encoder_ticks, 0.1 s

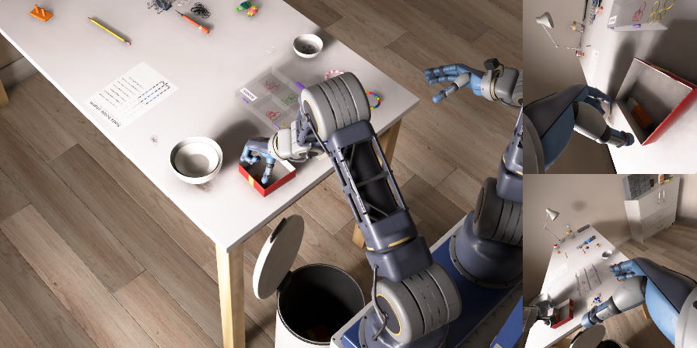R joints 58 18 -3 142 95 59 -71, 527 -319 1020, 54 74 -40, 72 -66 -24, 81, tips 13 -10 103, 18 89 104, 3 90 105, -11 90 102. L joints -15 53 9 105 68 -37 -67, 747 14 799, 5 37 -93, -100 5 -3, 46, tips 12 1 104, 13 -79 105, 6 -37 62, -9 -33 55. Torso joints 526. Camera -40 730 2226, 43 -40 -81, -68 -74 1
2714,2252,2018,3663,3134,2724,1245,81,13,-10,103,18,89,104,3,90,105,-11,90,102,1878,2649,2150,3245,2827,1630,1281,46,12,1,104,13,-79,105,6,-37,62,-9,-33,55,526

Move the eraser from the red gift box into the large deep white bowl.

2714,2252,2018,3663,3134,2724,1245,81,13,-10,103,18,89,104,3,90,105,-11,90,102,1876,2654,2150,3243,2825,1627,1285,46,12,1,104,12,-79,105,6,-37,62,-9,-33,55,526
